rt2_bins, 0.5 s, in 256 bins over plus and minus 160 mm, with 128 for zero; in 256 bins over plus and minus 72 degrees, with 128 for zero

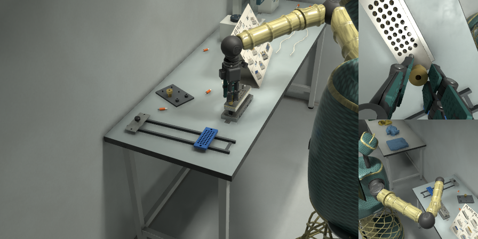R 616 -325 123, 0 0 -100, -70 71 0, 27. Base. Camera 13 1145 1140, 41 -70 -58, -88 -47 -5

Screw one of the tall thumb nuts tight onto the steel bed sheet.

0 128 128 128 128 128 32 214 128 128 128
